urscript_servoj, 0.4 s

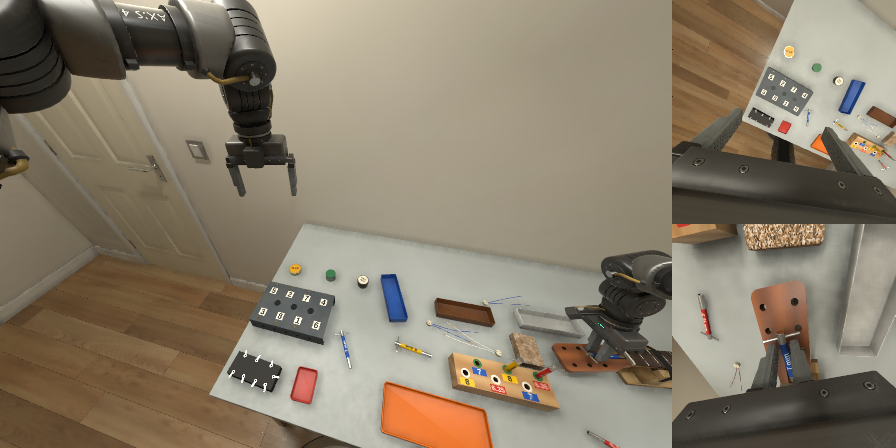R joints 79 65 -122 55 -66 9 0, 358 -726 89, -25 -14 -96, 97 -11 -23, 18. L joints 129 8 -124 75 -75 44 151, 587 148 477, 0 0 -100, 0 -100 0, 110. Torso joints 854. Base. Camera 135 -3 758, 76 -2 -65, -2 -100 0
servoj([1.3765, 1.1279, -2.1247, 0.9513, -1.1462, 0.1632, -0.0009]) # right
rq_move(213) # right
servoj([2.2524, 0.1403, -2.1657, 1.3139, -1.3009, 0.7699, 2.6426]) # left
rq_move(0) # left
set_torso([0.854])
set_base([0.000, 0.000, 0.0000])

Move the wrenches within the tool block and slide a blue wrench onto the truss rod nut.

servoj([1.4488, 1.2680, -2.0015, 1.2628, -1.1703, 0.0858, 0.2131]) # right
rq_move(207) # right
servoj([2.2531, 0.1398, -2.1650, 1.3145, -1.3013, 0.7698, 2.6435]) # left
set_base([0.000, 0.000, 0.0001])
